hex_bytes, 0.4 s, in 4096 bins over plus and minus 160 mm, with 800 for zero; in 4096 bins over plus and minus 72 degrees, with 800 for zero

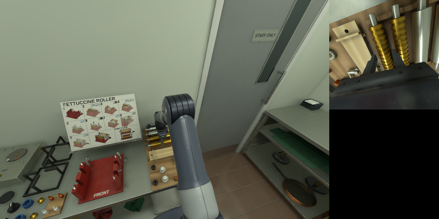R -23 690 558, 0 100 -1, -26 1 97, 44. Base. Camera 749, 0 59 81, 100 0 0

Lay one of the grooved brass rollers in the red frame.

8017FC90B7FE7FC800C2C800800800
